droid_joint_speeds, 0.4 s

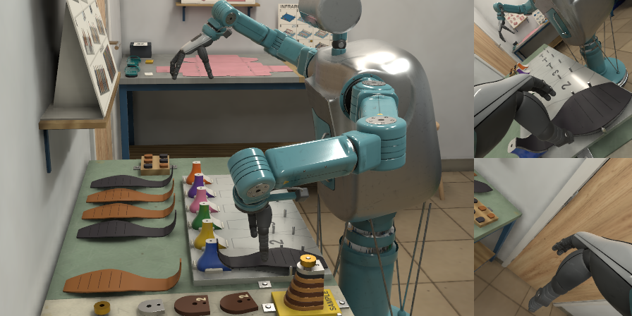R joints 114 81 -70 117 82 -85 36, 502 -378 210, 0 0 -100, 100 0 0, 96, tips 15 -12 123, 24 105 124, 6 106 125. L joints 106 80 -95 65 129 -103 -102, 415 521 56, -12 -5 -99, 2 100 -5, 78, tips 15 0 124, 24 -93 125, 7 -93 126. Torso joints 166. Base. Camera 600 1602 602, -12 -94 -32, -99 12 2

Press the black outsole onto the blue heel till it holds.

[0.00, 0.00, 0.00, 0.00, 0.00, 0.00, 0.00, 0.00, 0.000, 0.000, 0.000, 0.000, 0.000, 0.000, 0.000, 0.000, 0.000, -0.22, -0.33, 0.12, -0.43, 0.39, 0.13, -0.20, 0.19, 0.000, 0.000, 0.000, 0.000, 0.000, 0.000, 0.000, 0.000, 0.000, 0.000, 0.000, 0.000, 0.000]
